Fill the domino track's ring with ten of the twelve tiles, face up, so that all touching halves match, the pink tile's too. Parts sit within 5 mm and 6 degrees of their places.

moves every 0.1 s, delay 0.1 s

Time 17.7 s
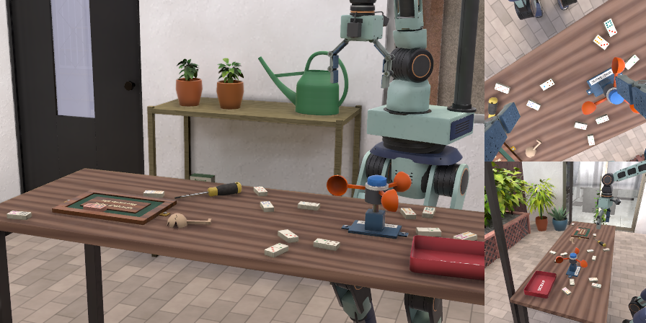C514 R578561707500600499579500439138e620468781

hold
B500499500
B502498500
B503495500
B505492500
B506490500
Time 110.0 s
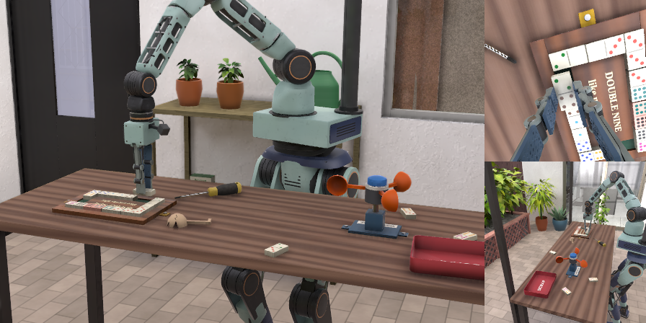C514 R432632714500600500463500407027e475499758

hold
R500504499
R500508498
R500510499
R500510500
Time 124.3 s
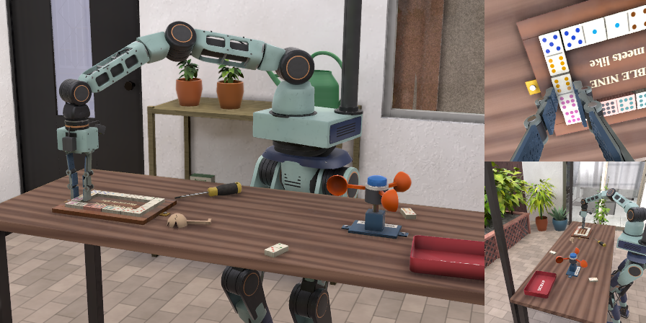C514 R389637711500600500593500463027e454537762

hold
hold
R500500500500500500519
hold
hold
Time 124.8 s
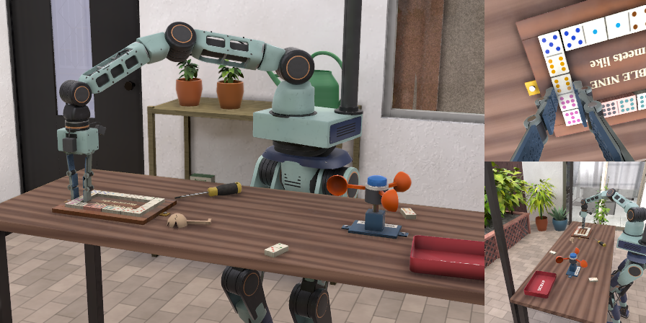C514 R389637711500600500593500463029e454538762

hold
hold
hold
R500498500
R500492500
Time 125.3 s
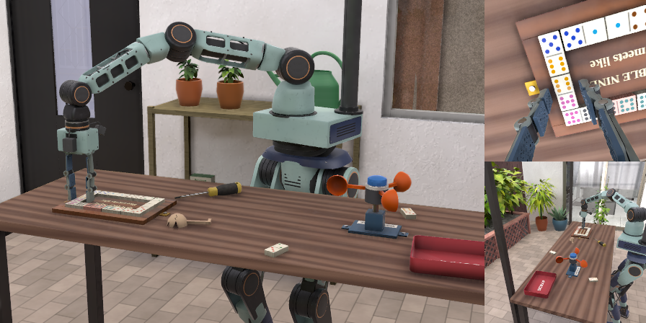C514 R389637711500600500593500463046e454537762

R501482501
R503471502e501485508
R508463504e504476513
R515458507e509464515
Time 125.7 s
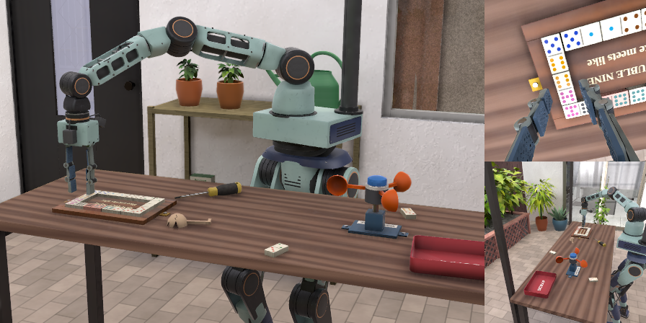C514 R389630712500600500593500463046e455533764

R521459510
R522463511
R520470509
R515478507
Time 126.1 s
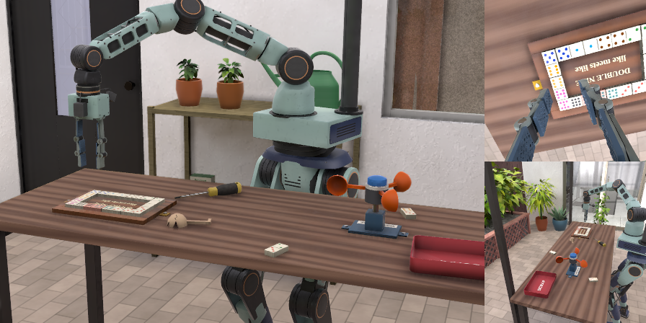C514 R397612715499600500593501463046e460516772

R510486505
R505493502
hold
R500499500
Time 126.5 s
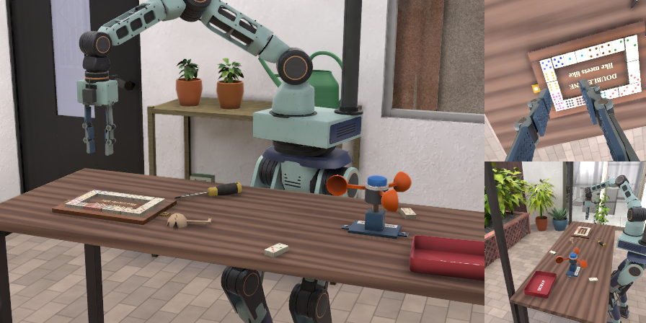C514 R402605718499600500593501464046e464509775

hold
R500500500
hold
hold
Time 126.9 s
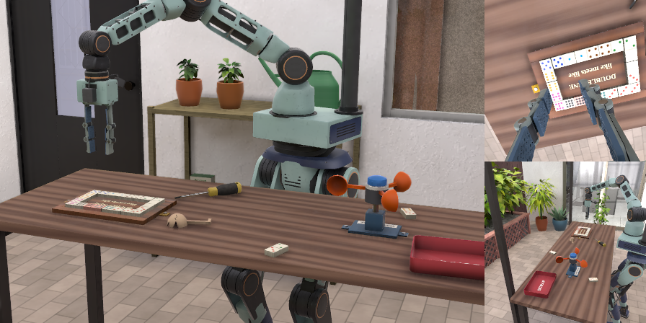C514 R402605718500600500593500464046e464509775

hold
hold
hold
hold
